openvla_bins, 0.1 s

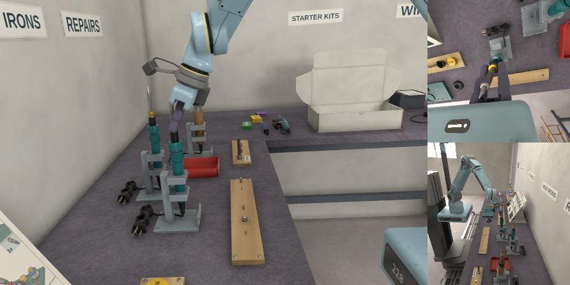R -81 -42 685, -37 88 31, 6 -31 95, 16. Base. Camera 404, -7 -95 -31

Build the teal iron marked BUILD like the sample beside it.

128 128 128 128 141 132 36 128 128 128
